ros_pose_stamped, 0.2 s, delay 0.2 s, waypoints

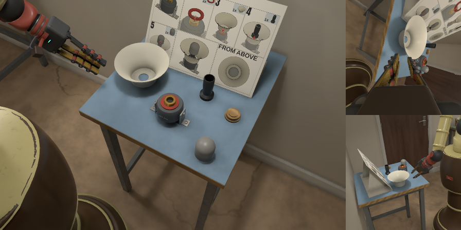R 439 -151 116, 6 -71 -71, 6 -70 71, 26. Camera -170 -491 795, 56 9 -83, 17 -99 1
pose: {position: {x: 0.4391, y: -0.1505, z: 0.1157}, orientation: {x: 0.923, y: 0.039, z: 0.018, w: 0.383}}
gripper: {position: 0.0258}

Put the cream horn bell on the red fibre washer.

pose: {position: {x: 0.4790, y: -0.1545, z: 0.1140}, orientation: {x: 0.923, y: 0.043, z: 0.016, w: 0.381}}
